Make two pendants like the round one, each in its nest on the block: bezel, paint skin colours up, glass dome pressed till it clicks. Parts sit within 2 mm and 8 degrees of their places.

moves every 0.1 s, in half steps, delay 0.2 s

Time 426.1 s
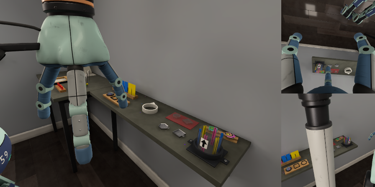C521 R476532305500600501469499595142t500418647i571541647m429541647e406426329

hold
B504500500
B513500500
B525500500
B538500500
B548499500
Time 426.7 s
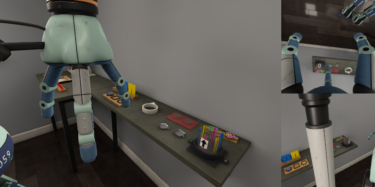C521 R479531306500600501469499595142t500418647i571541647m429541647e408426330

B556499500
B561500500
B563500500
B562500500
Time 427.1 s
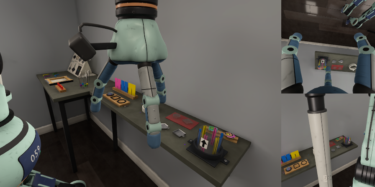C521 R504532314500600501469499595142t500418647i571541647m429541647e433426338

B558499500
B553499500
B546500500
B535500500
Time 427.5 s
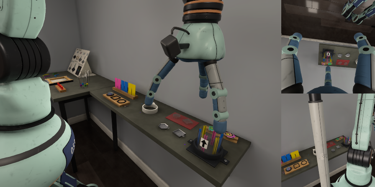C521 R527532321499600501469499595142t500418647i571541647m429541647e453426344

B523500500
B510500500
hold
hold
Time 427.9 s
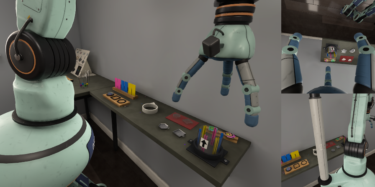C521 R540532325499600501469499595142t500418647i571541647m429541647e468426349

hold
hold
hold
hold
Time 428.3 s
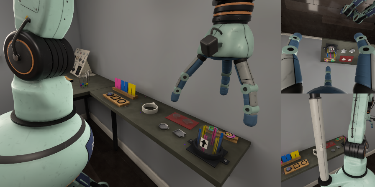C521 R539532325500600501469499595142t500418647i571541647m429541647e468426349

hold
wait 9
R500502504500502500500t500509500i492495500m508495500
R500508509500504500500t500512500i490494500m510494500
R502518521500512500500t500511500i490495500m510495500
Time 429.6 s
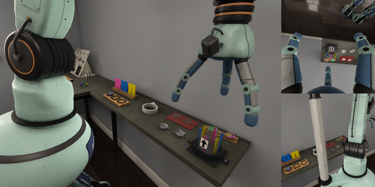C521 R539532325500600501470499595142t500418647i571541647m429541647e469426349

R505528536500518500500t500508499i491495499m509495499
R506534546500522500500t500506500i491495500m509495500
R506538554500526500500t500505500i491494500m509494500
R506540558502526499500t500506500i490494500m510494500
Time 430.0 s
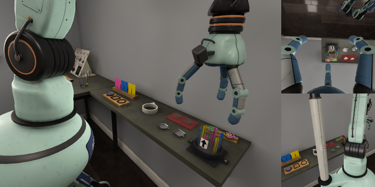C521 R540537332499600500482499598114t500434647i556532647m444532647e471426350

R506540558502526499500t500507500i490494500m510494500
R507540557499526498500t500508500i490495500m510495500
R506540558500526500500t500508500i490494498m510494498
R506540558502526499500t500508500i490494494m510494494
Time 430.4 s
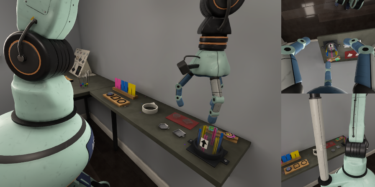C521 R541545344500600500500500600094t500440647i546526647m454526647e474428352

R506540558502526499500t500508500i490494491m510494491
R506540558502526499500t500509500i495497494m505497494
R506538555502526499500t500511495i496498494m504498494
R505538556500526500500t500512491
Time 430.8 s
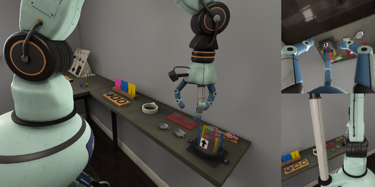C521 R542555358500600500522500598066t500452647i532518639m468518639e480431357

R506540558500526500500t500510492i498499498m502499498
R507540557502526499500t500508500i491495496m509495496
R507540557502526499500t500498503i500500499m500500499
R506538558502526499500t500500497i501501500m499501500
